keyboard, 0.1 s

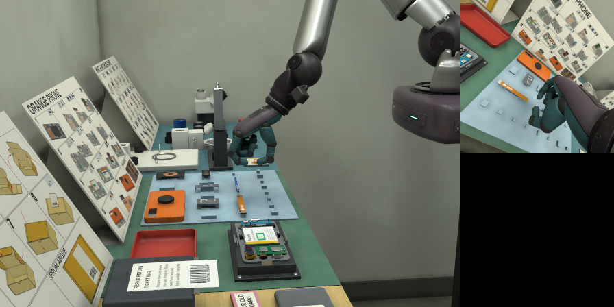R 40 327 1125, -1 100 1, -100 -1 -8, 8, tips 17 30 107, 18 62 108, 6 43 74, -10 40 66, -21 39 59. Base. Camera 406, -1 25 97, 100 2 0

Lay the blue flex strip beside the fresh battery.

> a6 w22 x1 thumb 0 1 -1 index 0 0 -1
